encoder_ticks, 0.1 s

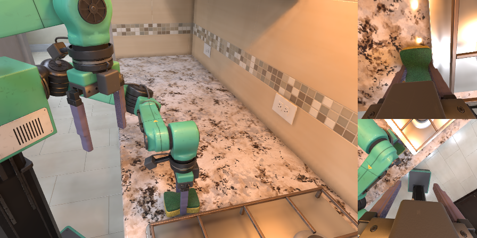R joints 134 1 -97 73 134 -97 72, 414 70 296, 0 0 -100, 0 -100 0, 80. L joints 63 40 -62 93 70 -99 87, 521 200 21, 0 0 -100, 67 -74 0, 50. Torso joints 785. Camera 727 -180 562, -43 74 -52, 86 51 2
3576,2059,943,2881,3574,939,2870,80,2761,2509,1338,3102,2840,919,3042,50,785

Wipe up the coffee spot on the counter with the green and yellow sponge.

3577,2060,944,2883,3575,939,2871,80,2740,2522,1340,3173,2839,912,3095,48,785
